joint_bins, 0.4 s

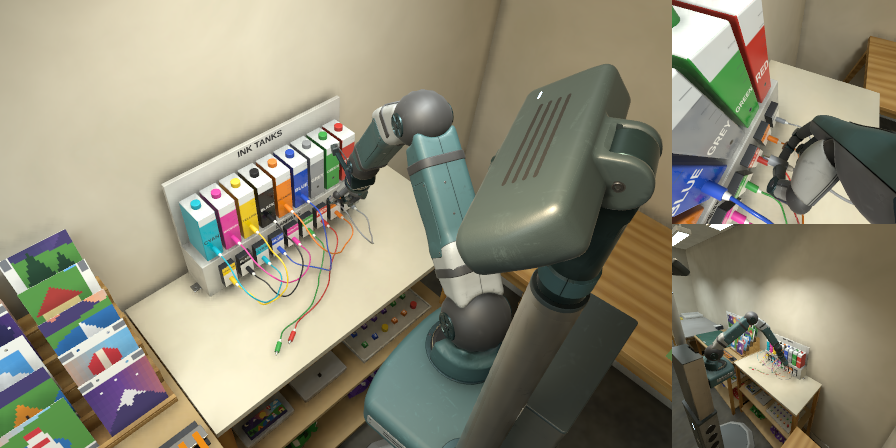R joints 27 43 104 12 87, 590 -227 150, 49 43 -76, -13 -83 -55, 2, tips 19 33 107, 20 55 109, 6 45 63. Torso joints 788. Base. Camera -110 531 1197, 46 -50 -74, -73 -68 1

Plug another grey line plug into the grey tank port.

127 132 117 139 125 0 128 128 128 128 128 128 128 128 128 128 128 128 128
